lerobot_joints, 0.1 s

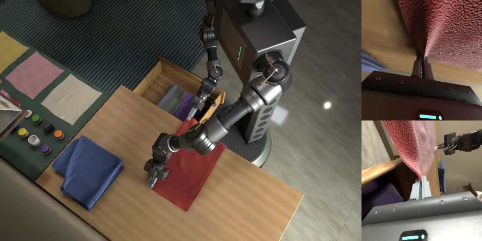R joints 0 16 -78 88 40 -7 104, 345 30 812, 78 55 -31, 25 18 95, 3. L joints 70 15 -126 58 -43 -35 -5, 661 300 818, 51 36 -78, -58 82 0, 4. Torso joints 877. Base. Camera 667 834 2482, -15 -43 -89, -93 37 -3
{"right_j1.pos": -0.4, "right_j2.pos": 16.0, "right_j3.pos": -77.7, "right_j4.pos": 88.2, "right_j5.pos": 39.6, "right_j6.pos": -6.6, "right_j7.pos": 104.1, "right_grip.pos": 3, "left_j1.pos": 70.1, "left_j2.pos": 14.5, "left_j3.pos": -125.7, "left_j4.pos": 57.8, "left_j5.pos": -42.5, "left_j6.pos": -35.4, "left_j7.pos": -4.7, "left_grip.pos": 4, "t1.pos": 877.5, "forward.pos": 0.0, "left.pos": 0.0, "turn_left.pos": 0.0}

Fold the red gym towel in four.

{"right_j1.pos": -0.3, "right_j2.pos": 15.8, "right_j3.pos": -77.7, "right_j4.pos": 88.1, "right_j5.pos": 39.5, "right_j6.pos": -6.8, "right_j7.pos": 104.0, "right_grip.pos": 2, "left_j1.pos": 69.9, "left_j2.pos": 14.4, "left_j3.pos": -125.8, "left_j4.pos": 57.3, "left_j5.pos": -42.3, "left_j6.pos": -34.9, "left_j7.pos": -5.0, "left_grip.pos": 0, "t1.pos": 877.2, "forward.pos": 0.0, "left.pos": 0.0, "turn_left.pos": 0.0}
